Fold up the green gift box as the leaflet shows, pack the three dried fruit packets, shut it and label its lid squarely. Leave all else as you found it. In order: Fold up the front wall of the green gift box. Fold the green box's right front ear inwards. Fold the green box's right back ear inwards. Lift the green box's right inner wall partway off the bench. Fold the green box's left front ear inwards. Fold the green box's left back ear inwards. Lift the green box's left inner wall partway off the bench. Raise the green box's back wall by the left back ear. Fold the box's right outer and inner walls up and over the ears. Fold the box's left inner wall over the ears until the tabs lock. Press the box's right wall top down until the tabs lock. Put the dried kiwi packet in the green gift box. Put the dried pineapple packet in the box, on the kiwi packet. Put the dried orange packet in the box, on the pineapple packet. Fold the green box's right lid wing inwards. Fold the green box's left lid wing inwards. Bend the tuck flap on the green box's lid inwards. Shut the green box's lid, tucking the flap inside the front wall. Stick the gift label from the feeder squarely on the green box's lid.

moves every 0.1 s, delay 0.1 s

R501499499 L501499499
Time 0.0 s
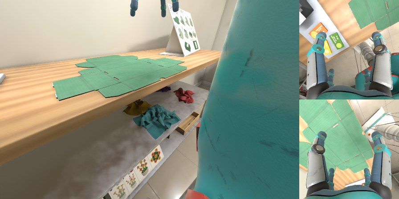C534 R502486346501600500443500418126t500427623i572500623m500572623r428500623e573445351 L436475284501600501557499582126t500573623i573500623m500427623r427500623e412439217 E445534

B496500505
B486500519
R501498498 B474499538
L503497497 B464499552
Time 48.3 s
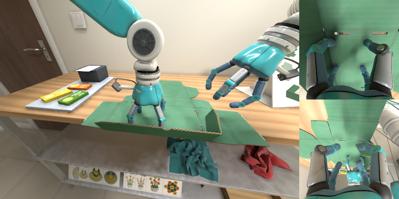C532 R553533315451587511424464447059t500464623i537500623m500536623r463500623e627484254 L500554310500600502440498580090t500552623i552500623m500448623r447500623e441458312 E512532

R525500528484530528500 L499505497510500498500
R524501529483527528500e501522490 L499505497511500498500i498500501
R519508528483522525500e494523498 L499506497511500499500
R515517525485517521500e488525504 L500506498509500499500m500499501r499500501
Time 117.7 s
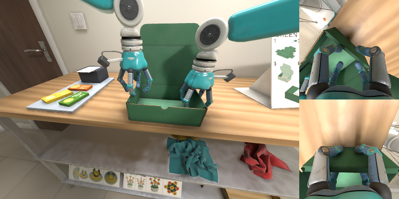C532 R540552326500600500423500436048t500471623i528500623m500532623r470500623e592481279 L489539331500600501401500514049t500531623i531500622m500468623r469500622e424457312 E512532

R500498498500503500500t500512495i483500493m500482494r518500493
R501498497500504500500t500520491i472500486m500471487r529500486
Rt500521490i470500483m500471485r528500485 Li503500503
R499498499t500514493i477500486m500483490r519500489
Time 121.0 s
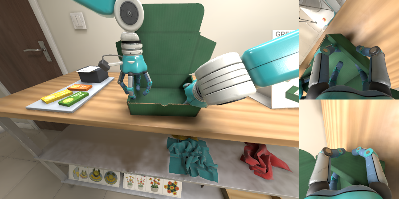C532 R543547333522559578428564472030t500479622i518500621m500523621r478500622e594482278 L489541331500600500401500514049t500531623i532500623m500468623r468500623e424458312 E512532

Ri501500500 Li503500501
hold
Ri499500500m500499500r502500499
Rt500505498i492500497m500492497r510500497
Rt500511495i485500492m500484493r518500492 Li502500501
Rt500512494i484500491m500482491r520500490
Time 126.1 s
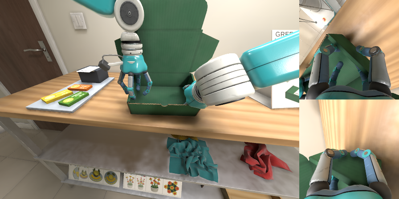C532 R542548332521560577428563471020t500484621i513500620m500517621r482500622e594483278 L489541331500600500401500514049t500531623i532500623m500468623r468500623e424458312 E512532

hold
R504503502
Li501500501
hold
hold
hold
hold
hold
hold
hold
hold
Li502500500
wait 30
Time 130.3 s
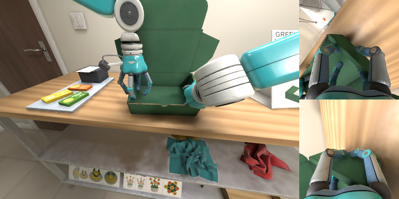C532 R542548332521560577428563471020t500484621i513500620m500517621r482500622e594483278 L489541331500600500401500514049t500531623i532500623m500468623r468500623e424459312 E512532

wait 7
R504504502499501500500 L500492498505501500500t500492500i493500500m500507500r507500500
R504505502496500501500 L503483497510503499500t500488500i488500500m500511500r512500500
R503505500493499502500 L505477497511506497500t500488500i488500500m500511500r512500500e494477495
R502505498490499504500 L507476498510509495500t500494500i488500500m500512500r512500500
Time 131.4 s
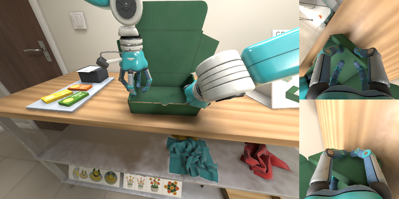C532 R543549332519566572426558466019t500484621i513500620m500517621r483500621e595482278 L490535330503599512402501518032t500523624i523500624m500477623r477500623e423452311 E512532

R501505498488499505500t500501500i499500500m500498500r503500499 L512478500509512495500t500496498i496500498m500503499r503500498
R499505498487499506500 L519481502508515495500t500491495i491500494m500507495r508500495
R497504498488499506500 L531487506506519496500t500485492i486500491m500512492r513500492
R496503496490498506500i497500499m500501500 L544492509504524496500t500483492r512500493
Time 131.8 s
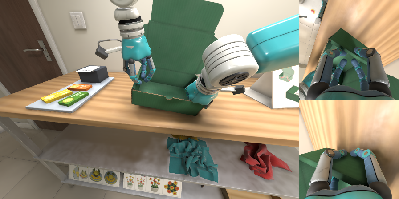C532 R544552332513580558422545456019t500483622i515500622m500515621r486500620e599479276 L497528333512597522408503539028t500529625i513500619m500487619r488500619e424449310 E512532

R493502496493498505500t500503499 L554496509504526496500r507500496
R488500497497497503500i496500498m500501500 L561498508504528495500t500473491i498500499m500502499r502500499
R483499498501494502500 L566500507504529494500t500465490i499500500e541517502
R498499500502498500500 L499499499500499500500e499500500
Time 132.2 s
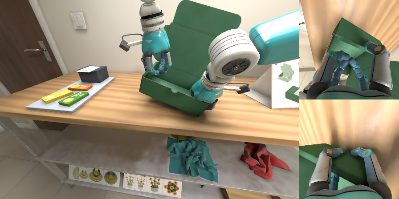C532 R549553331514587547416536459024t500477624i516500622m500515620r486500620e602479276 L514524340519595524426498567056t500561624i507500616m500491616r493500616e436452311 E512532

hold
hold
Rt500503498i497500499 Lt500473491
R494498501m500499500
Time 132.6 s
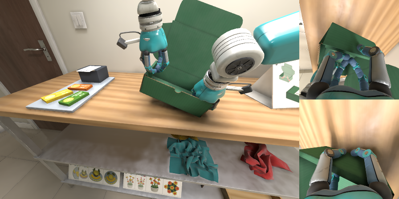C532 R549553331513586549417536457021t500481623i515500621m500515620r486500620e603479275 L507524339515595526419497558030t500534625i507500616m500491616r493500616e432450311 E512532

R492498501i497501499m500500501 L507504493
R491497499502497498500 L504505492497502496500
R490497497502497498500 L501507490496501495500
R487496495502497498500 L495511487495499493500
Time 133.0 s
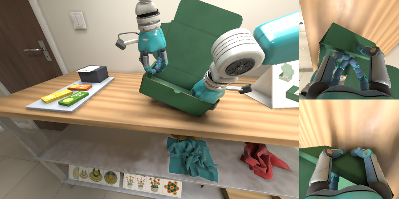C532 R549553330513586549418538456021t500480623i515500621m500514620r486500620e602479275 L505525339517596524418500558029t500534625i507500616m500491616r493500616e429451311 E512532

R484496492502496497500 L490514485494498491500
R481498490501495497500i496501498 L487518483493497490500
R480499490501495498500i495501498 L485519482493497489500
R480499490501495499500t500506498i495501498m501500499 L485520482493497489500
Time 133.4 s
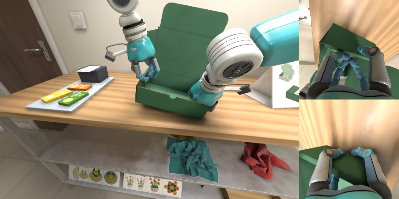C532 R545553327515585550422542453022t500479623i517500622m500515621r486500620e599479276 L498532334527595519415514551029t500533625i507500616m500491616r493500616e417455310 E512532

R480500490501495499500i494502498m501499499 L486520483494498490500
R481501491501496499500i494502497m501499499 L488519485494498491500
R483502492501496500500t500505498i493502497m501498499 L491516487495498492500
R485503494i493502497m501499499 L496512490497500494500e488508497
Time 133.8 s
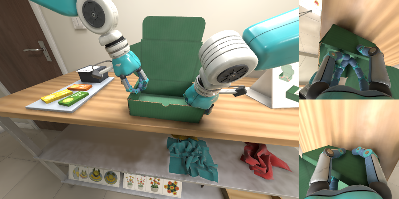C532 R540553324515585551425544450022t500480623i519500623m500516621r486500620e596479278 L491540329536592514414527544028t500533625i507500616m500491616r493500616e406461309 E512532

R488503495501497501500i492502497m502499499 L500507493498501495500
R490503496501497501500t500506497m500500501 L502506495
hold
L503505496
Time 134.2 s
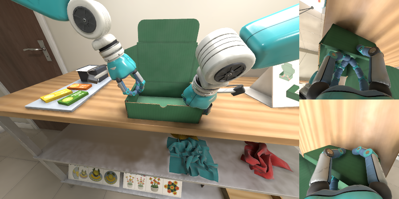C532 R539553324515585550426543449023t500480623i519500623m500516621r486500620e595479278 L490539328539591513415530543029t500533625i505500615m500491617r493500616e404461308 E512532

hold
L504505495t500476492i503500502m500501500r499500500
L507503495t500485495i512500505m500492503r490500504
L509502495t500499498i527500508m500477506r476500507
L509502495t500507498i533500508m500471506r469500506
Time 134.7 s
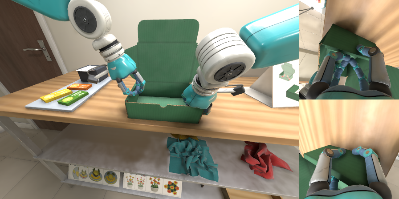C532 R539553324515585550426543449023t500480623i519500623m500516621r486500620e595479278 L490539328538592513415529543034t500535625i508500616m500487618r488500618e405461308 E512532

L507502496t500504498i533500505m500476503
Li526500501
Lt500496499i519500499m500494500
Lt500498500i512500499
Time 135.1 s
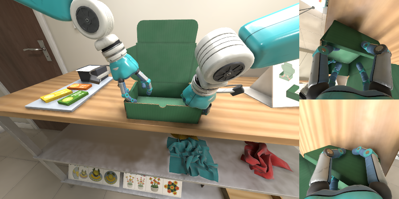C532 R539553324515585550426543449023t500480623i519500623m500516621r486500620e595479278 L492539327539591513415530544072t500547623i541500623m500460623r461500623e406461309 E512532

Lt500495500i492500499m500508499r508500499
Lt500488499i480500497m500516497r516500497
L501498499t500482498i473500494m500522494r522500494
L500488499t500484499i482500496m500515496r515500496
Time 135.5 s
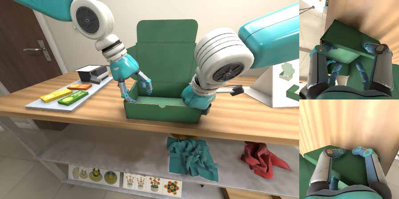C532 R539553324515585550426543449023t500480623i519500623m500516621r486500620e595479278 L492540327539591512415530544067t500547623i537500622m500467622r467500622e406461309 E512532

R494502498 L501478499t500490500i496500500m500502500r503500500
Rt500506498i493500498m500499499 L501473498t500495500i507500503m500493503r493500503
Ri495500498 L500476498t500498500i510500503m500489503r489500503
Ri496500499m500499499 L500486499t500499499i510500502m500490502r490500502
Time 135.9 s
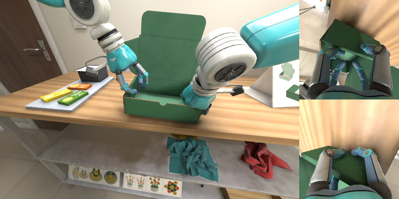C532 R538552324513585551426543448021t500481623i516500622m500515621r486500620e595479278 L491531326540591512416531544054t500543623i525500621m500475621r476500621e403456307 E512532

L501494500t500497500i514500502m500486502r485500502
L501498500
Lt500495500i507500501
R498502499 L500495500t500499500i493500500m500507500r508500500
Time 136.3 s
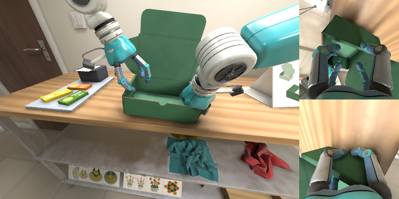C532 R538553324513585551426542448020t500482623i516500622m500515621r486500620e595479278 L491529326540591512416531545069t500544623i539500623m500461623r461500623e403455307 E512532

R498499499 L498483500i488500500m500512500r512500500
R498497499 L498475501501501500500t500500499i488500500m500512500r512500500
R500497499t500501500i497501499m499499500r501500500 L503481503502503502500t500501500i488500500m500512500r512500500
Rt500501500i496500498 L512490506505506504500i488500500m500512500r512500500
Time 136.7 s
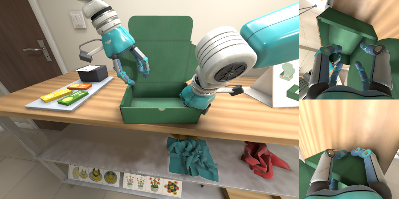C532 R537552323513585551426543448016t500485621i515500622m500515620r485500621e595479278 L491522327540591513417530546058t500543623i529500623m500472623r472500623e402452305 E512532

L522496510508511507500i488500500m500512500r512500500e530493509
L529498513510513509500t500494500i496500498m500504498r504500498
Ri496500498 L531500511510513508500t500499500i501500500m500499500r500500499
L530501508508512506500t500492500i497500500m500503500r503500500
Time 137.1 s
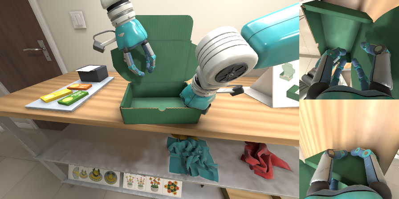C532 R537552323513584552426544448016t500486622i515500622m500515621r485500621e595479278 L501521332533593518423515562046t500542623i518500622m500482622r482500623e417450309 E512532

L528502504506509504500t500488500r503500501
L527504500504507503500t500488500
L527505498503507502500t500487500
L527505498502506501500t500487500
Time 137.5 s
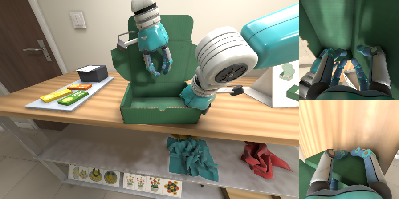C532 R537552323513584552426544448016t500486622i515500622m500515621r485500621e595479278 L513523334529593520432506573032t500530623i516500623m500485623r484500623e430452311 E512532

L526505498502506501500t500487500e527504500
L523504498502505501500t500497498i494500497m500506497r507500497
L513501498t500501500i499500500m500501500r501500500
Lt500497499i498500499m500502499r503500499
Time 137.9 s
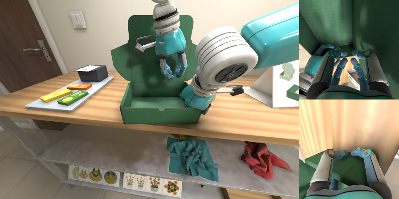C532 R537552323513584552426544448016t500486622i515500622m500515621r485500621e595479278 L524525333529593520438502578017t500518623i513500622m500488622r488500622e439454311 E512532

Rr502500499 Lt500490497i492500496m500508496r508500496
L500498499500501500500t500486494i485500492m500515492r515500491
Lt500502501i504500502m500496502r495500502
Lt500505503r492500504
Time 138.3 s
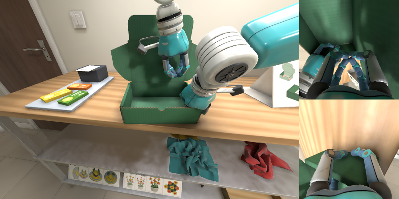C532 R537552323513584552426544448016t500486622i515500622m500515621r485500621e595479278 L524525333530593520439502579003t500509620i506500619m500493620r494500619e439454311 E512532

Lt500504503
hold
L503499500500499500500
L512500501500497501500
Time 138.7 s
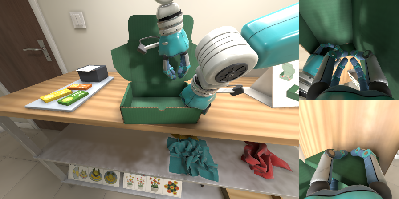C532 R537552323513584552426544448016t500486622i515500622m500515621r485500621e595479278 L524525333530593520438503579015t500515623i514500623m500486623r486500623e440454311 E512532

L520501500500495502500
L524501500500494503500
L523502501499495503500
Rr502500500 L519503502499496502500
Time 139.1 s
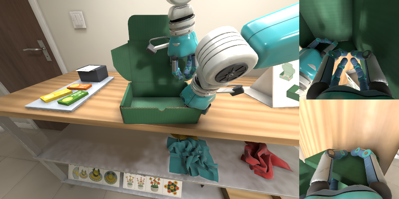C532 R537552323513584552426544448016t500486622i515500622m500515621r485500621e595479278 L531526333526594521433501575015t500515623i514500623m500486623r486500623e449456310 E512532

L515505502500497501500
L511508501
Rr502500499 L507508501
L503504501
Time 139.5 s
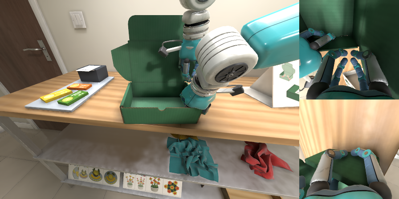C532 R537552323513584552426544448016t500485622i515500622m500515621r485500621e595479278 L539530335522595522430500572015t500515623i514500623m500486623r486500623e458460308 E512532

hold
hold
L499502499
L499506499
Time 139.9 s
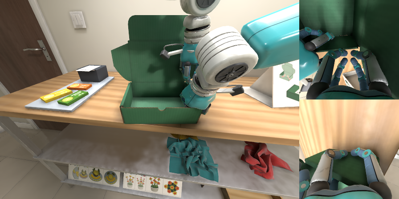C532 R537552323513584552426544448016t500485622i515500622m500515621r486500621e595479278 L539531335523595522430500572015t500515623i514500623m500486623r486500623e459461308 E512532

L500508499
L500508499
L499508499
L499508499e503501499
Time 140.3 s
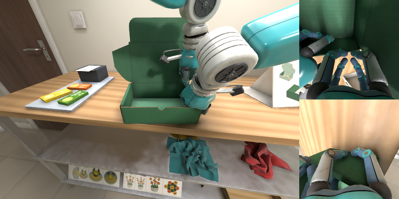C532 R538552323513584552426544448016t500486622i515500622m500515621r486500621e595479278 L539535335523595522430500572015t500515623i513500622m500486623r486500623e459464308 E512532

L499508499e503503500
L500509499i504500503
Ri497500499m500501500r501500499 L500508500i506500504
Rm500500499 Li509500506
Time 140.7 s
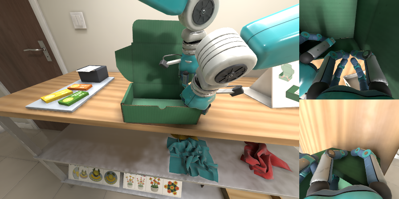C532 R538552324514584552426544448016t500485622i515500622m500515621r486500621e595479278 L539537335523595522430500572015t500515623i508500619m500486623r486500623e460464308 E512532

Ri496500499m500499500r502500499 Li512500506
Li513500507
Li515500508
Rt500501499 Li516500508
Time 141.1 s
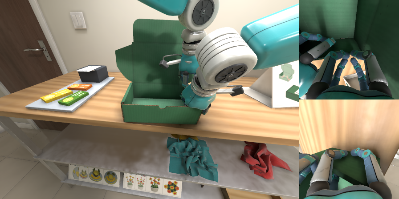C532 R538552324514585552426543448016t500485622i515500622m500515621r486500621e595479278 L539537335523595522430501572015t500515623i508500619m500486623r486500623e460464308 E512532

Li517500508
Li518500508
L499507501i520500508
L498510501i521500509
